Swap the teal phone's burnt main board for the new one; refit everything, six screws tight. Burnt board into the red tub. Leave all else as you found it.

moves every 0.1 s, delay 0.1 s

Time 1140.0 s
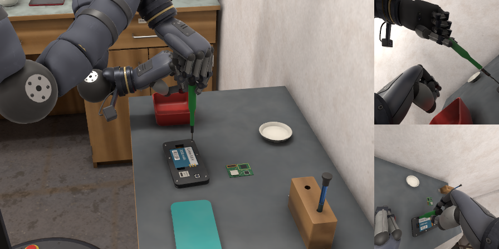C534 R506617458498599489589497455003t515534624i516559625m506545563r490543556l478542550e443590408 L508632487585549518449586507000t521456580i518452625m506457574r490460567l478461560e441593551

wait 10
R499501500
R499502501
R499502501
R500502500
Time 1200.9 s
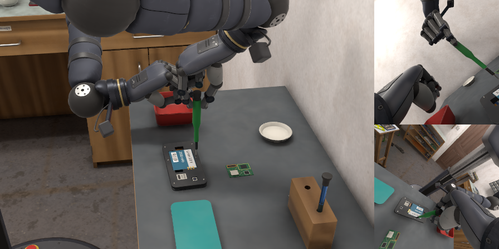C534 R508618445496599514400496495003t516534624i516559625m506545563r490543556l478542550e477550396 L506632476584549524449586503000t521456580i518452625m506457574r490460567l478461560e440596537

hold
hold
R500501499
R500500500
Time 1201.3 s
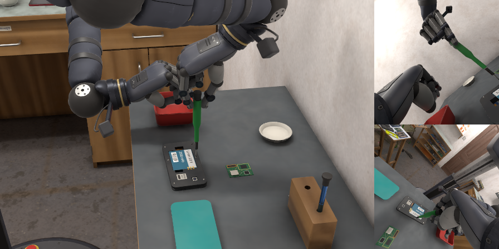C534 R508618445495599513401496486003t516534624i516559625m506545563r490543556l478542550e478549398 L506632475584549524449586503000t521456580i518452625m506457574r490460567l478461560e440596537

R500498500
R500496500500501500500
R499496499501511500500
R498498499501524500500
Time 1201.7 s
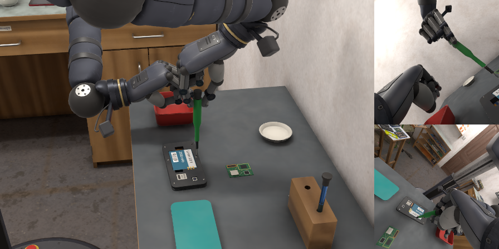C534 R508617445495599514400496492003t516534624i516559625m506545563r490543556l478542550e478549396 L506632476584549524449586503000t521456580i518452625m506457574r490460567l478461560e440596537

R498500499501539500500
R498500499501550500500e479508458
R499500499500555500500
R499499500500557500500
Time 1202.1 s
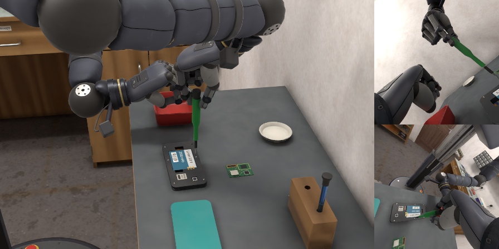C534 R507617445505599513417497556003t516534624i516559625m506545563r490543556l478542550e469552380 L506632475584549524449586503000t521456580i518452625m506457574r490460567l478461560e440596537

R498500501501557500500e464505454
R498499501501555500500
R499499501501550499500
R500500501500544499500
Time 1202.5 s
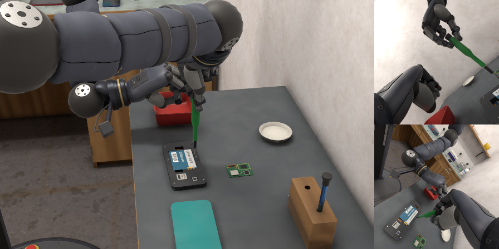C534 R507617445512599507474497597003t516534624i516559625m506545563r490543556l478542550e458554367 L506632475584549524449586503000t521456580i518452625m506457574r490460567l478461560e440596537

R499500502500541500500e479504485
R499500503501540500500e475520494
R499500503501539499500e469537503
R499500502500542499500e467548515
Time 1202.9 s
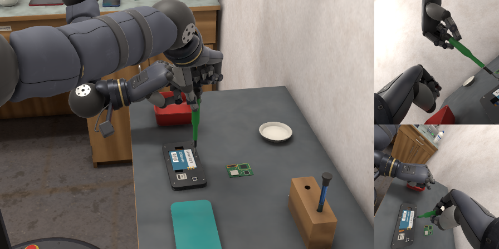C534 R507617445514599499534497594003t516534624i516559625m506545563r490543556l478542550e448557360 L506632475584549524449586503000t521456580i518452625m506457574r490460567l478461560e440595537

R500500501500547500500
R502500500500552500500
R503500501499555499500
R502500502499556500500
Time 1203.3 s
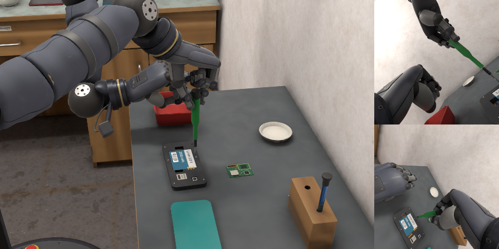C534 R507617445509599489591496541003t516534624i516559625m506545563r490543556l478542550e436579374 L506632475584549524449586503000t521456580i518452625m506457574r490460567l478461560e440596537

R501500502499557500500
R500500501499554500500
R499500501499543500500
R499500501498530501500
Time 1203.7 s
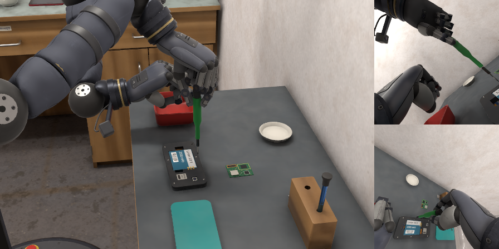C534 R508617445501599486596496474003t516534624i516559625m506545563r490543556l478542550e436590393 L506632476584549524449586503000t521456580i518452625m506457574r490460567l478461560e440596537

R499501500498515501500
R500501500499505501500
hold
R500501500
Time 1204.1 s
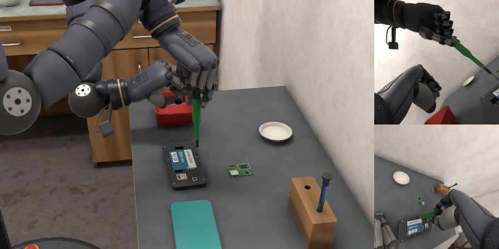C534 R507617445497599485589496455003t516534624i516559625m506545563r490543556l478542550e437592403 L506632475584549524449586503000t521456580i518452625m506457574r490460567l478461560e440596537

hold
hold
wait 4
Rt501519494i503482493
hold
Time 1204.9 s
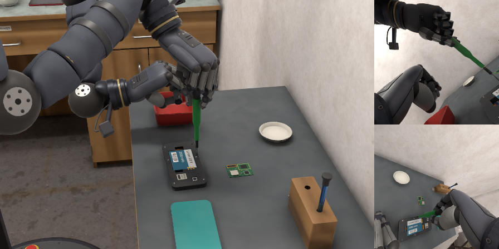C534 R507617445497599485589496455003t516534624i516559625m506545563r490543556l478542550e437592403 L506632475584549524449586503000t521456580i518452625m506457574r490460567l478461560e440596537

hold
hold
hold
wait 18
R500500500501500500500
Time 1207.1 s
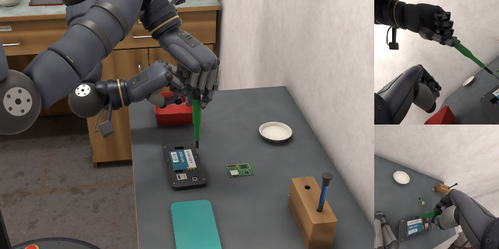C534 R507617445497599485589496455003t515534624i516559625m506545563r490543556l478542550e437592403 L506632475584549524449586503000t521456580i518452625m506457574r490460567l478461560e440596537

R500500500501500501500
hold
R500500500
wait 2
R499500500
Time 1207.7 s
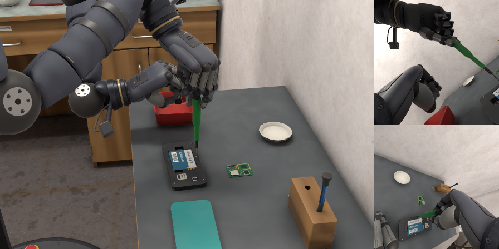C534 R507617445496599486589497455003t515534624i516559625m506545563r490543556l478542550e437592403 L506632475584549524449586503000t521456580i518452625m506457574r490460567l478461560e440596537

R498501500
R499502500
R500502500
R500502500
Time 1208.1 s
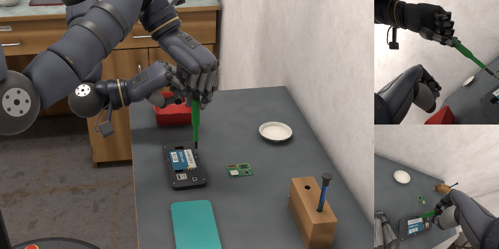C534 R507618445496599486589497455003t515534624i516559625m506545563r490543556l478542550e437592403 L506632475584549524449586503000t521456580i518452625m506457574r490460567l478461560e440596537

hold
hold
R500499500
R500497500
R500498500
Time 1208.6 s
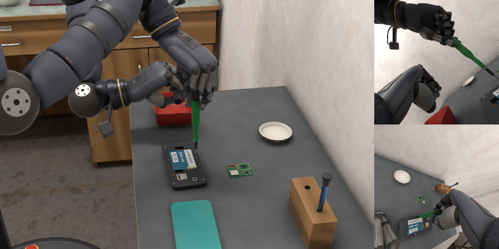C534 R507617445496599486589497455003t515534624i516559625m506545563r490543556l478542550e437592403 L506632475584549524449586503000t521456580i518452625m506457574r490460567l478461560e440596537

R500500500
R500502500
R500502500
hold
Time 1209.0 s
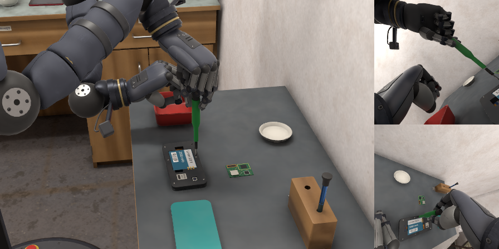C534 R507618445496599486589497455003t515534624i516559625m506545563r490543556l478542550e437592403 L506632475584549524449586503000t521456580i518452625m506457574r490460567l478461560e440596537

R500501500
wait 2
R499499500
R500497500
R500498500
R500500500
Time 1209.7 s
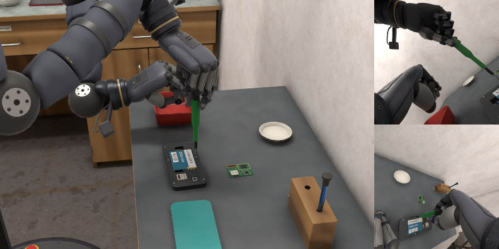C534 R507617445496599486589497455003t515534624i516559625m506545563r490543556l478542550e437592403 L506632475584549524449586503000t521456580i518452625m506457574r490460567l478461560e440596537

R500502500
R500502500
hold
R500501500
hold
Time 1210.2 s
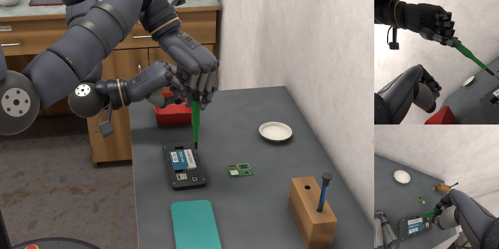C534 R507618445496599486589497455003t515534624i516559625m506545563r490543556l478542550e437592403 L506632476584549524449586503000t521456580i518452625m506457574r490460567l478461560e440596537

R500501500
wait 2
R500499500
R500497500
hold
R500500500
R500502500
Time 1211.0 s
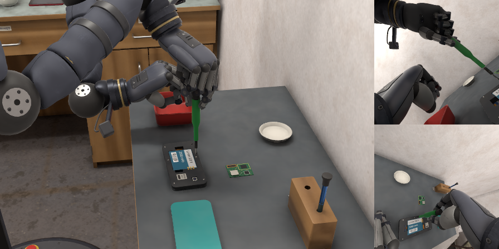C534 R507617445496599486589497455003t515534624i516559625m506545563r490543556l478542550e437592403 L506632475584549524449586503000t521456580i518452625m506457574r490460567l478461560e440596537

R500502500
R500502500
hold
hold
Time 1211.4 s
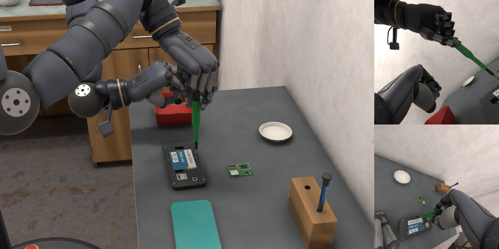C534 R507618445496599486589497455003t515534624i516559625m506545563r490543556l478542550e437592403 L506632475584549524449586503000t521456580i518452625m506457574r490460567l478461560e440596537

R500499500
R500497500
hold
R500500500
R499502500
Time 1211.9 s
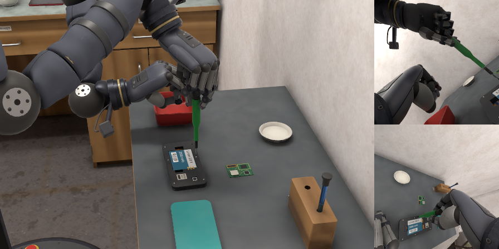C534 R507617445496599486589497455003t515534624i516559625m506545563r490543556l478542550e437592403 L506632475584549524449586503000t521456580i518452625m506457574r490460567l478461560e440596537

R499502500
R500502500
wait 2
R500499500
R500497500
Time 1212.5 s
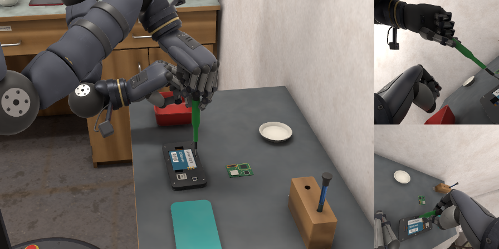C534 R507618445496599486589497455003t515534624i516559625m506545563r490543556l478542550e437592403 L506632476584549524449586503000t521456580i518452625m506457574r490460567l478461560e440596537

hold
R500500500
R500502500
R500502500
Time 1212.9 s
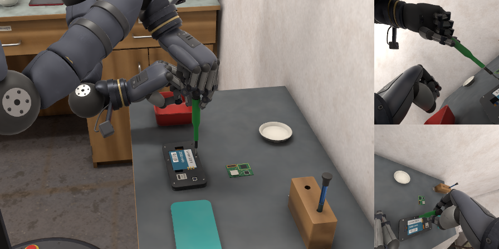C534 R507617445496599486589497455003t515534624i516559625m506545563r490543556l478542550e437592403 L506632475584549524449586503000t521456580i518452625m506457574r490460567l478461560e440596537

R500502500
hold
Rt503519493i503483493
hold
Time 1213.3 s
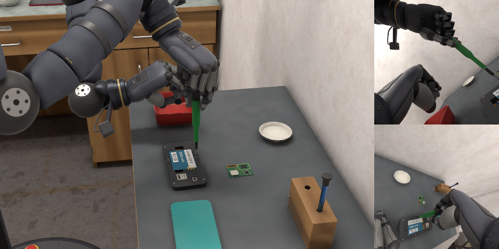C534 R507618445496599486589497455003t515534624i516559625m506545563r490543556l478542550e437592403 L506632475584549524449586503000t521456580i518452625m506457574r490460567l478461560e440596537

hold
R500499500e503498498
R500497500
hold
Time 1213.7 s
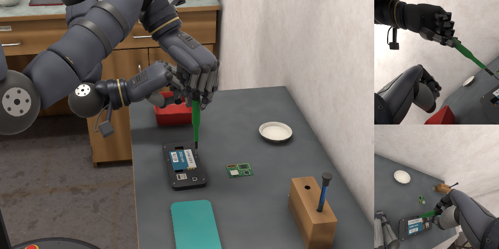C534 R507618445496599486589497455002t516535624i516559625m506545563r490543556l478542550e437592403 L506632476584549524449586503000t521456580i518452625m506457574r490460567l478461560e440596537

R500500500
R500501501
R499502501
R500502500
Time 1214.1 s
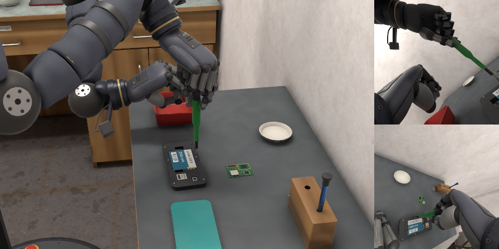C534 R507618445496599486589497455002t516535624i516559625m506545563r490543556l478542550e437592403 L506632475584549524449586503000t521456580i518452625m506457574r490460567l478461560e440596537

hold
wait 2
R500499500
R500497500
R500497500
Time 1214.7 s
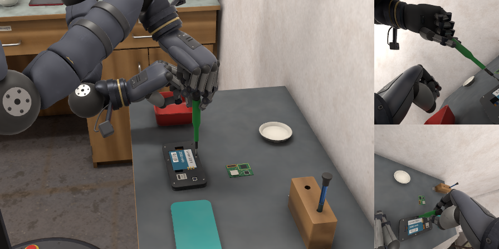C534 R507618445496599486589497455002t516535624i516559625m506545563r490543556l478542550e437592403 L506632475584549524449586503000t521456580i518452625m506457574r490460567l478461560e440596537

hold
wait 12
R499500500
R499501500
R499502500
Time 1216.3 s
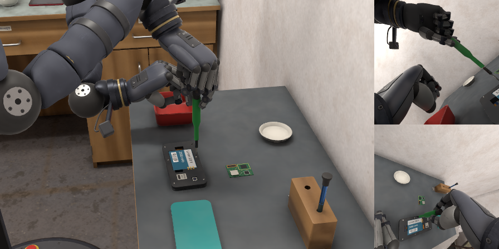C534 R507617445496599486589497455002t516535624i516559625m506545563r490543556l478542550e437592403 L506632475584549524449586503000t521456580i518452625m506457574r490460567l478461560e440596537

R500503500
hold
R500501500
hold
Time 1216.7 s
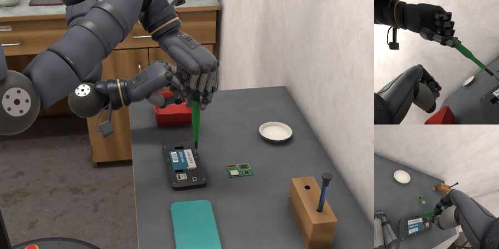C534 R507618445496599486589497455002t516535624i516559625m506545563r490543556l478542550e437592403 L506632476584549524449586503000t521456580i518452625m506457574r490460567l478461560e440596537

hold
R500499500
R500497500
hold
R500500500t501518493i503482493
hold
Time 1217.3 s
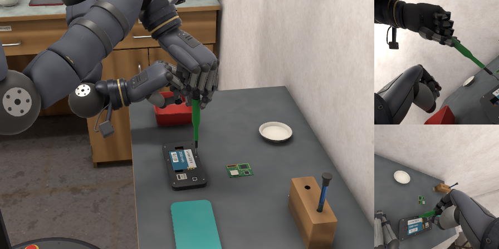C534 R507617445496599486589497455002t516535624i516559625m506545563r490543556l478542550e437592403 L506632475584549524449586503000t521456580i518452625m506457574r490460567l478461560e440596537

R500502499
R500502499
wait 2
R500499501
R500497501
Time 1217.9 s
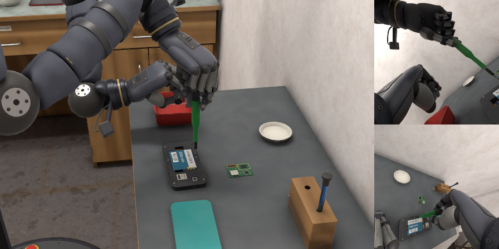C534 R507618445496599486589497455002t515534624i516559625m506545563r490543556l478542550e437592403 L506632475584549524449586503000t521456580i518452625m506457574r490460567l478461560e440596537

R500497500
hold
hold
hold
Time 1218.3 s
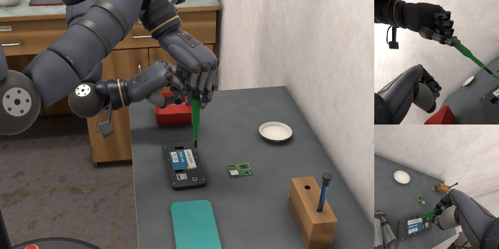C534 R507617445496599486589497455002t515534624i516559625m506545563r490543556l478542550e437592403 L506632475584549524449586503000t521456580i518452625m506457574r490460567l478461560e440596537

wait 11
R501499501
R501500501
R501502500
hold
R500502500
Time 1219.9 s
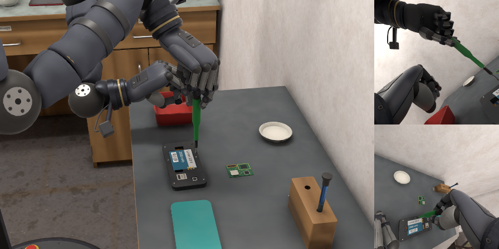C534 R507618445496599486589497455002t515534624i516559625m506545563r490543556l478542550e437592403 L506632476584549524449586503000t521456580i518452625m506457574r490460567l478461560e440596537

R499502500
hold
hold
R500501500
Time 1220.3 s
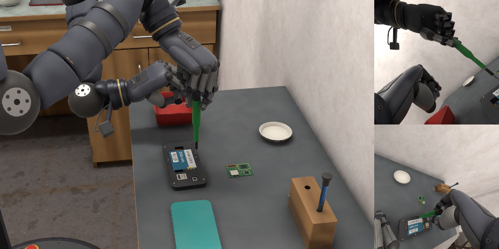C534 R507618445496599486589497455002t515534624i516559625m506545563r490543556l478542550e437592403 L506632475584549524449586503000t521456580i518452625m506457574r490460567l478461560e440596537

hold
hold
R500502500
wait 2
R500503500500499501500
R499503500500493501500
R499503499500485500500
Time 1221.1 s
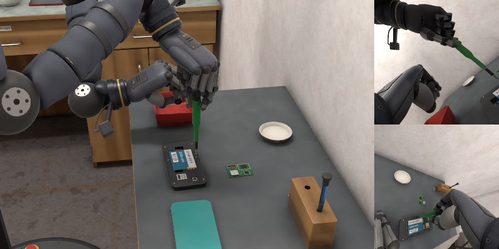C534 R507618445496599486590498457002t515535624i516559625m506545563r490543556l478542550e437592403 L506632476584549524449586503000t521456580i518452625m506457574r490460567l478461560e440596537

R499503499500477500500
R499503499500470501500e496490464
R499503499500466501500
R499503499501466500500
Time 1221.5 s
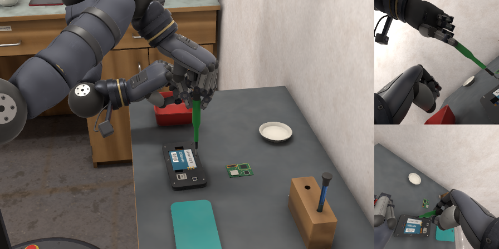C534 R507618445502599485600498498002t515535624i516559625m506545563r490543556l478542550e435588389 L506632475584549524449586503000t521456580i518452625m506457574r490460567l478461560e440595537

R499503499501466500500
R499503499500466501500
R500503498500466501500
R500503498501467500500
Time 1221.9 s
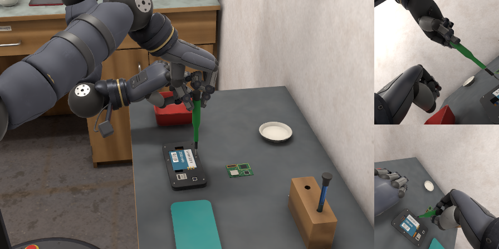C534 R507618445508599487591498540002t515535624i516559625m506545563r490543556l478542550e435582378 L506632475584549524449586503000t521456580i518452625m506457574r490460567l478461560e440595537

R500502498501473500500
R500502498500480501500t503518494
R500502499500489501500
hold
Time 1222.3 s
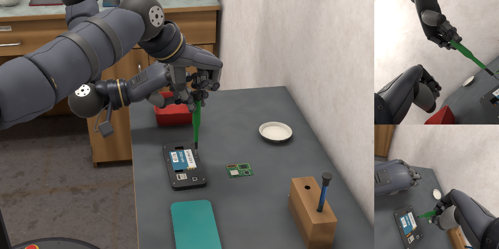C534 R507618445512599491571498570002t515534624i516559625m506545563r490543556l478542550e437573368 L506632475584549524449586503000t521456580i518452625m506457574r490460567l478461560e440595537

hold
R499503499500493500500
R499503499500485500500
R499503498500476500500
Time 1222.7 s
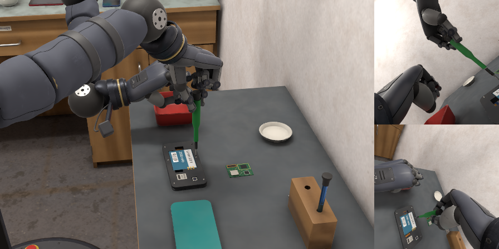C534 R507618445513599492566497575002t515534624i516559625m506545563r490543556l478542550e438573367 L506632476584549524449586503000t521456580i518452625m506457574r490460567l478461560e440595537

R500503498500470501500
R501503498500467501500
R501503498500466500500
R500503498500466500500
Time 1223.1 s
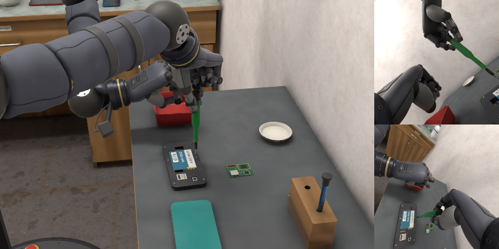C534 R507618445515599498528498596002t516534624i516559625m506545563r490543556l478542550e443565363 L506632475584549524449586503000t521456580i518452625m506457574r490460567l478461560e440595537

R500503499500465501500
R501503499500465501500
R501502499500467500500
R501502499500473500500
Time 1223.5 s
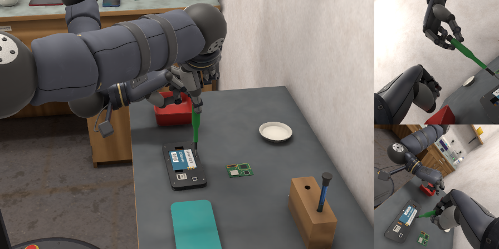C534 R507618445514599506478498598003t516534624i516559625m506545563r490543556l478542550e451561366 L506632475584549524449586503000t521456580i518452625m506457574r490460567l478461560e440595537

R500502499500480500500
R500502500500489501500
hold
R500502499499499500500
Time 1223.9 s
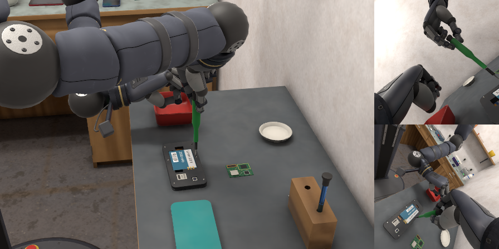C534 R507618445512599509456497590003t516534624i516559625m506545563r490543556l478542550e456561371 L506632476584549524449586503000t521456580i518452625m506457574r490460567l478461560e440595537

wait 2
R500501500
R500500500
R501498499
R501496499500502500500
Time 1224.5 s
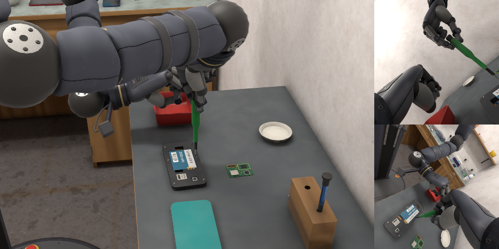C534 R507618445512599508455498589003t516534624i516559625m506545563r490543556l478542550e456561371 L506632475584549524449586503000t521456580i518452625m506457574r490460567l478461560e440595537

R500496501500512500500
R498498502500523500500
R498499501500535500500e480499480
R498500501500544500500e474506482
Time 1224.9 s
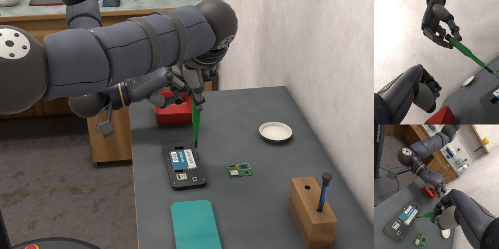C534 R507617445514599504485498599003t516534624i516559625m506545563r490543556l478542550e451561366 L506632476584549524449586503000t521456580i518452625m506457574r490460567l478461560e440595537

R499500501500547499500e469519491
R499500502500546499500
R500499502500546500500
R501499502500548500500e480531517
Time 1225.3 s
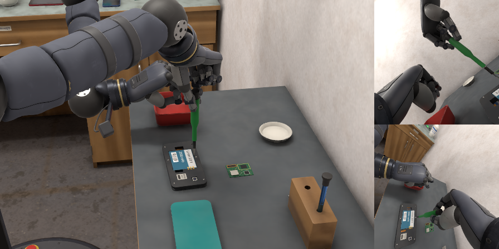C534 R507617445514599495543498590003t516534624i516559625m506545563r490543556l478542550e442566364 L506632475584549524449586503000t521456580i518452625m506457574r490460567l478461560e440596537

R502500502500551499500
R502500501500555499500
R502500501499557499500
R501500501499557500500
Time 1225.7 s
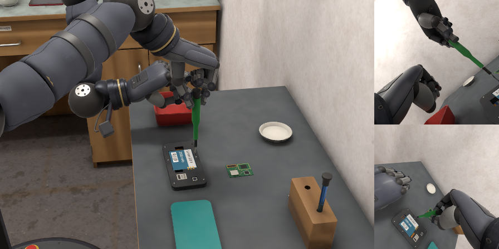C534 R507617445507599488594497535003t516534624i516559625m506545563r490543556l478542550e435581375 L506632475584549524449586503000t521456580i518452625m506457574r490460567l478461560e440596537

R501500501499555501500e505524561
R501500501499546501500
R500501501499533500500
R499501500499518500500
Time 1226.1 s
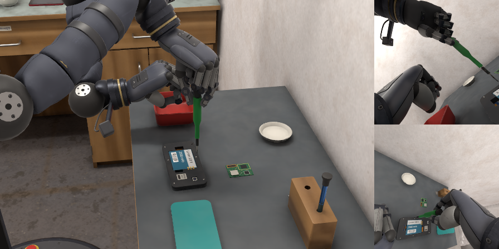C534 R508617446498599487593497464003t516534624i516559625m506545563r490543556l478542550e436591398 L506632476584549524449586502000t521456580i518452625m506457574r490460567l478461560e440596537

R499501499
R500501499499501501500
hold
hold
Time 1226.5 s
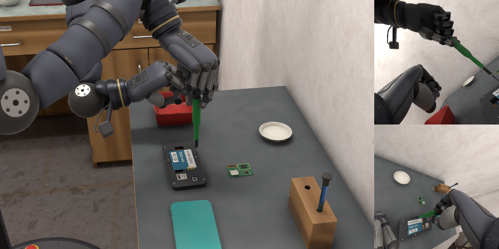C534 R507617445496599486589497455003t516534624i516559625m506545563r490543556l478542550e436592404 L506632475584549524449586503000t521456580i518452625m506457574r490460567l478461560e440596537

hold
R499501500
R499501499
R499502498
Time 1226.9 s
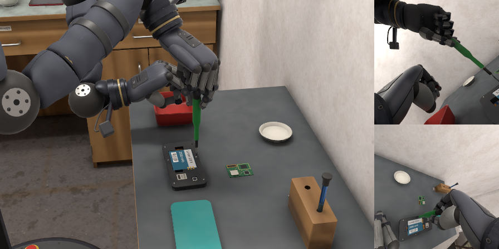C534 R507617445496599486589498455003t516534624i516559625m506545563r490543556l478542550e437592404 L506632476584549524449586503000t521456580i518452625m506457574r490460567l478461560e440596537

R500502499
R500502500
hold
hold
R500499500
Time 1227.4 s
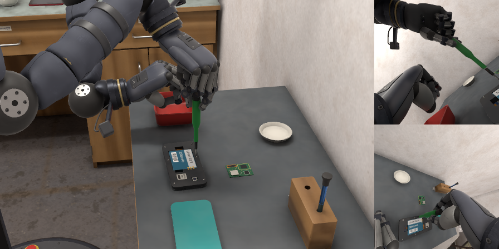C534 R507618445496599486589498455003t516534624i516559625m506545563r490543556l478542550e436592404 L506632476584549524449586503000t521456580i518452625m506457574r490460567l478461560e440596537

R500497500
hold
R500500500
R500502500
